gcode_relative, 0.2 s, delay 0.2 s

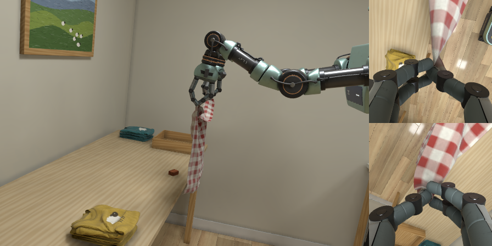R 704 -160 467, 14 0 -99, 78 62 11, 0, tips 0 -7 143, 12 3 145, -12 4 144. L 705 157 473, 14 0 -99, -98 -14 -14, 0, tips 0 4 142, 12 -5 145, -12 -4 144. Base. Camera 513 1448 646, 18 -97 -19, -97 -20 12

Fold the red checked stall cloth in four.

T1 G91 G1 X0.7 Y0.4 Z-0.3
T2 G91 G1 X0.7 Y0.4 Z-0.4
M100 (base) 0.3 0.3 0.0
